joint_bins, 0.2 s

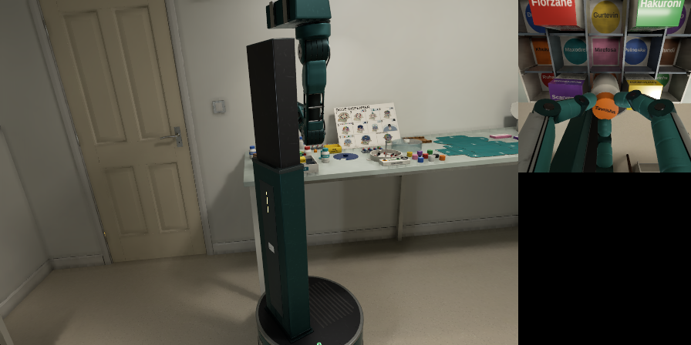R joints -68 2 114 32 -91 131, 150 334 969, 0 0 -100, 57 -82 0, 27, tips 0 -20 152, 19 11 152, -20 12 152. Torso joints 824. Base. Camera -687 -1013 1396, 41 86 -31, 89 -46 -9

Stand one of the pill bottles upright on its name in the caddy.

128 126 118 128 138 122 22 128 128 128 128 128 128 128 128 128 128 128 128 128
